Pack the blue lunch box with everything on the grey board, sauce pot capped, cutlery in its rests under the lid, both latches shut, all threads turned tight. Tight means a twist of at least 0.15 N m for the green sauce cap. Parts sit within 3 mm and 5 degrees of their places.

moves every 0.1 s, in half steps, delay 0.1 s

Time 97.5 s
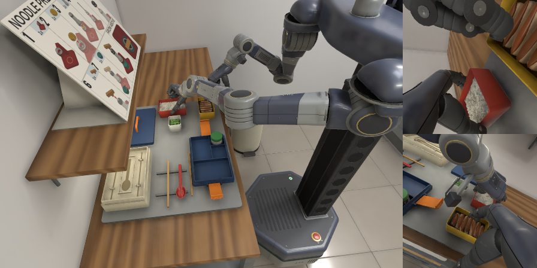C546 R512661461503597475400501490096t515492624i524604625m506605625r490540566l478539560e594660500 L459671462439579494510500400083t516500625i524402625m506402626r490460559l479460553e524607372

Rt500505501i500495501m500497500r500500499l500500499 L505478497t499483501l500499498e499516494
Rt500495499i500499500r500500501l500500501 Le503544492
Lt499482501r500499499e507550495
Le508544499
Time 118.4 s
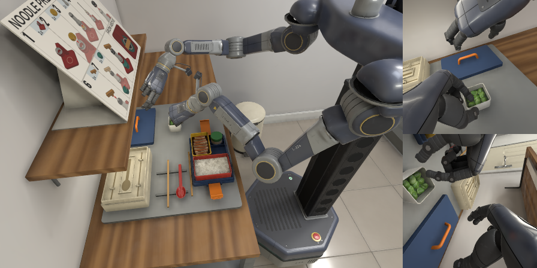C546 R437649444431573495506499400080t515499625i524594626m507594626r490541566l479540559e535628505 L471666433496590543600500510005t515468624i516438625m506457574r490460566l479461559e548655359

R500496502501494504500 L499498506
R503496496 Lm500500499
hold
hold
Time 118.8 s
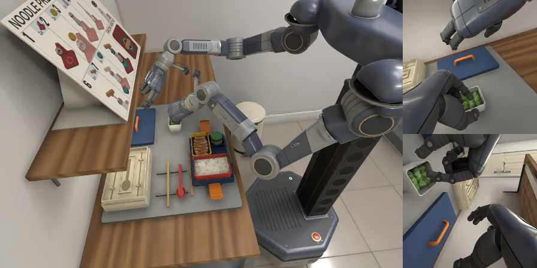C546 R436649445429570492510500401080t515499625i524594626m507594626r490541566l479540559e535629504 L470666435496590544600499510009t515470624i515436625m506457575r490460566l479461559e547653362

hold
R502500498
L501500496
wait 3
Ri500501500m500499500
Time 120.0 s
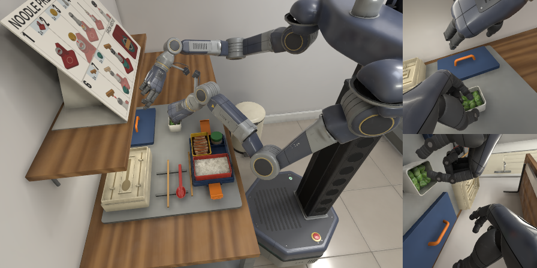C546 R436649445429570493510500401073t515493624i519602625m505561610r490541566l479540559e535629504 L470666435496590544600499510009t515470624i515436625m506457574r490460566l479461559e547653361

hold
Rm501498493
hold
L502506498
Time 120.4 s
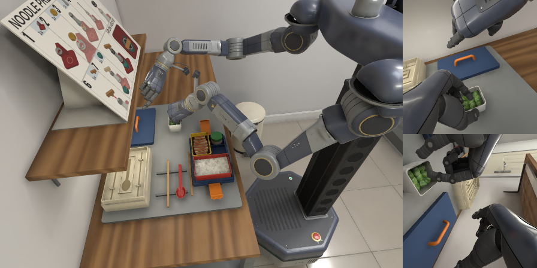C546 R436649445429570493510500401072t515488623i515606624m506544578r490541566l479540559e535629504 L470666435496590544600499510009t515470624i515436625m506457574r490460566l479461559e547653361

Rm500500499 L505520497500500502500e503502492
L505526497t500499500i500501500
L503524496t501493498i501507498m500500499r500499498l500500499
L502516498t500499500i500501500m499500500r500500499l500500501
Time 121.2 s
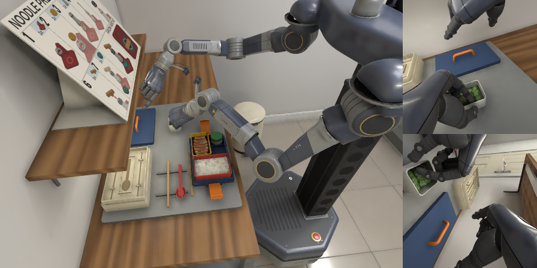C546 R436649445429570493510500401071t515488623i515606624m506543574r490541566l479540559e535629504 L470672435496590544600500510000t516462622i516444623m506457573r490460564l479461558e549655360

Lt501494498i501506498m500500498r499499499l500499499
Lt502483494i503517493r500500497
Lt501484494m500500497r500500497l501500498
Lm500500497r500500497l501499498
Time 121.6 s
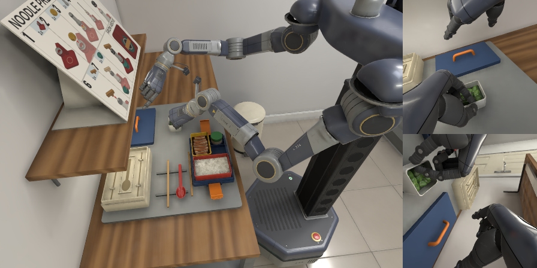C546 R436649445429570493510500401071t515488623i515606624m506543574r490541566l479540559e535629504 L470672435495590544600500510000t516460622i517446623m506456571r490459563l478460557e549655360

Li502513495m500500497l501499498
Lm500500497r500500497l500500498
Lm500500497r500499497l500500498
Lt502486495i502514494m500500497l500500498
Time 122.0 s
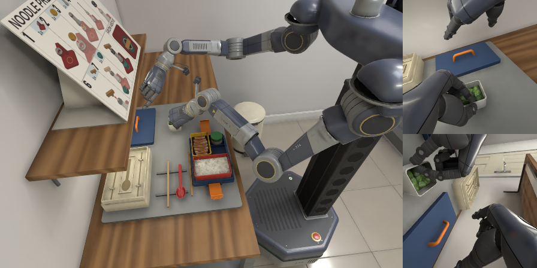C546 R436649445429570493510500401071t515488623i515606624m506543574r490541566l479540559e535629504 L470672435495590544600500510000t516459622i518447623m506456567r490459560l479459555e549655360

hold
Lt501485494m500499498r500499498l500499498
Rt500501500i500499500 L502486498t501485494i501515493m500499498
Rt500506502i500494502m500500499r500500499 L502464498
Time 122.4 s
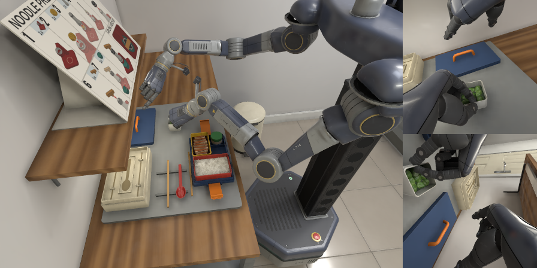C546 R436649445429570493510500401071t515488623i515606624m506543574r490541566l479540559e535629504 L470672435495590544600500510000t517459622i519447624m506456564r490459558l478459553e549655360

Rt500502501i500498501m500501500r500499500 L514444490i500516493r500499499l500500499
Rt500505501i500495501m500500501 L530432476500500502500
Rt500507502i500492502m500500499r500500499 L547438459499498504500
Rt500503500i500498500m500499500r499500500 L561458445499498504500t506487495i495515493
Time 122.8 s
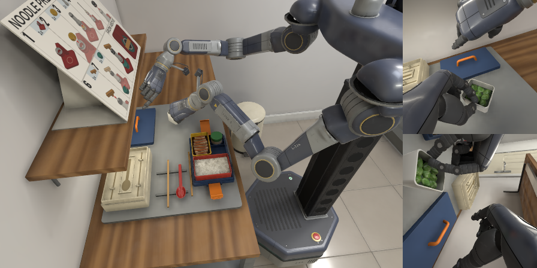C546 R436649445429570493510500401066t515491624i515601625m506544574r490540566l479540559e535629504 L473662432495590544599501510000t514457622i525449623m506455563r490457556l478458551e547654359

Rt500509500i500494499r500500501 L571476436499498504500t505489496i495510495
Rt500507499m500500501r500500501 L575488433499496506500
L577492433499496506500t508489496i499513494
Rt500505499i500494499 L577492433499498504500
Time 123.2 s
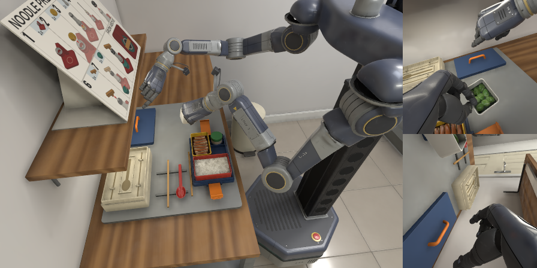C546 R436649445429570493510500401050t515502626i515590627m506543574r490540566l479540559e535629504 L487655420490590543599505513000t509453620i521451623m506455563r490457556l478458551e557661353

Rt500510500i500490500 L575494435499498504500
Rt500501500i500499500 L575494435499496504500
Rt500506500i500496500m500500499r500500499 L575496435499496504500t505496499i499504498
Ri500496500m500500499r500500499 L575502435499498504500
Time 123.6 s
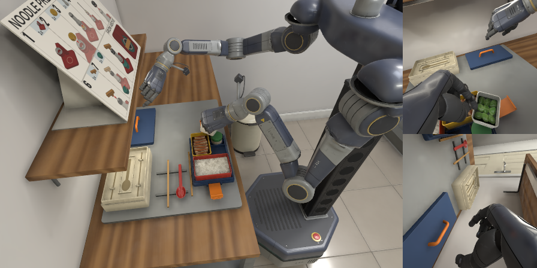C546 R436649445429570493510500401039t515509625i516583626m506543575r490540566l479540559e535629504 L503653405485589543598509515000t512447618i520460619m506455563r490457556l478458551e574669350

Rt500510500i500490500m499500500r500500499 L559510449499498504500t503513506i496488506m500501512r500502510l501503509
Rt500510500i500496500m500500501r500500501 L530512474t503512506i495488506
Rt500503500i500495500 L509506493t504505503i496495502m500501508r500502507l501501506
Rt500503500 Lt507494498i500508496m500500498r500500499l500499499
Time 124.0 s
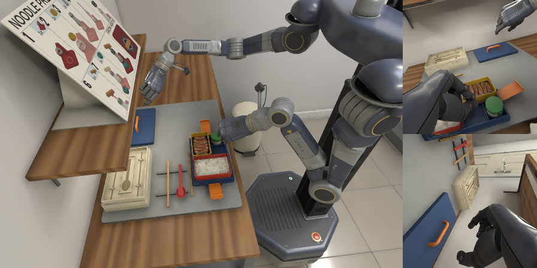C546 R436649445429570493510500401029t515516625i516577626m506543574r490540566l479540559e535629504 L515654395482588543598512517000t510450620i519455623m506457571r490459563l479461557e594672351

Rt500500499i500496499r500500499 Lt509490496i502511494m500500497l501500497
Rt500507499i500492499m500500498r500500498l500500499 Lt507499500i501501500m500500497r500500497l501499497
Rt500502500i500499500m500500499r500500499l500499500 Lt505507503i499493504m500500497r500500497l501499498
Rt500505500i500496500 Li500492504l500500498
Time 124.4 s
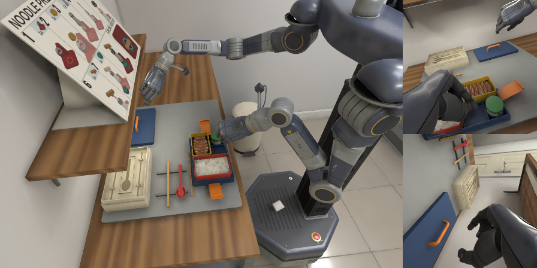C546 R436649445429570493510500401024t515519624i516573625m506543574r490540566l479540559e535629504 L514655395482589543598512517000t509449620i519459621m506456571r490460562l479461556e594672351

Rt500498500i500503500m500500501r500500501 Lt505506502m500500497r499499498l500500498
Lt505504502m500500499l500500499
Li500495502m500500501r500500502l500500501
Rt500499500i499501500 Lt504502502i501496502m500500503l500500502
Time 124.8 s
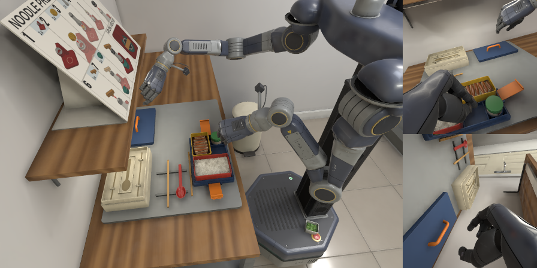C546 R436649445429570493510500401022t515521624i516572625m506543574r490540566l479539559e535629504 L514655395482589543598512517000t509452620i519456623m506456567r490459560l479460554e594672351

Lt504503502i501495502l500500502
Lt504504502m500500502r500500502l500500502
Lm500500502
Lt503505502i501495502r500500502l501501502
Lm500500502
hold
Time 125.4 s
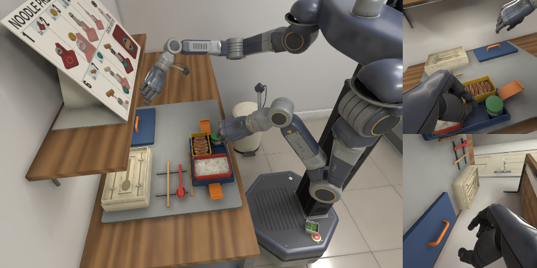C546 R436649445429570493510500401024t515520624i515574625m506543574r490540566l479539559e535629504 L514655395482589543598512517000t509452621i520454624m506456572r490460564l479461558e594672351

Lt502504501
hold
Li501497501
Lt502502501i501498501m500500499r500500499l500499499
Lm500500498r500500498
Lt501502501i501496502
Lt501515504i501485504m499500510r500500499
Lt500531505i503464505m499493533r500500501
Lt500548503i505451501m499457552r500500502l500501501
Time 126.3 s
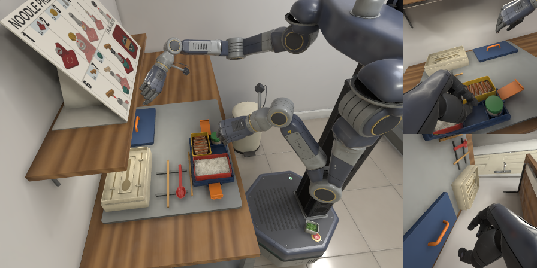C546 R436649445429570493510500401024t515520624i515574625m506543574r490540566l479539559e535629504 L514655395482589543598512517000t509455622i522450626m506457573r490460562l479460557e594672351

Lt502546498i504456496m501442543l500500502
Lt503533496r500500502l500500502
Lt503517496i500488496m500475502r500500502l500500502
Lt502506499m500488499
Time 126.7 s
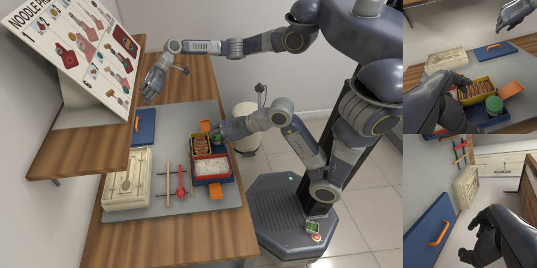C546 R436649445429570493510500401024t515520624i515574625m506543574r490540566l479539559e535629504 L514655395482589543598512517090t511506624i526398626m506406626r491460564l479460559e594672351

Lt502501500i499497499
Li499497499
Lt501500500
hold
